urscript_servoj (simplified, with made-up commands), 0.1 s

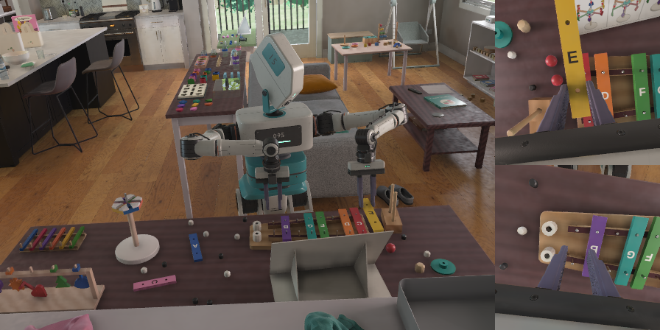R joints 107 28 -96 110 -75 87 -90, 385 -75 888, 0 0 -100, 16 99 0, 36. L joints 117 58 -107 110 94 -80 44, 490 270 909, 27 -3 -96, -13 -99 -1, 33. Torso joints 248. Base. Camera 1867 -320 1830, -89 9 -45, 14 99 -7
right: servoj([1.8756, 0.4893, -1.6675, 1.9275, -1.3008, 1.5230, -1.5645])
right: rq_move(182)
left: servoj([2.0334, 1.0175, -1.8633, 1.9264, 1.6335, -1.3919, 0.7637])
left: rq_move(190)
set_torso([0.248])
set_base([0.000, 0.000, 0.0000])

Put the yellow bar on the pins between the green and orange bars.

right: servoj([1.8767, 0.4886, -1.6674, 1.9276, -1.3008, 1.5237, -1.5639])
left: servoj([2.0531, 1.0283, -1.8717, 2.0999, 1.6253, -1.3793, 0.9193])
left: rq_move(209)
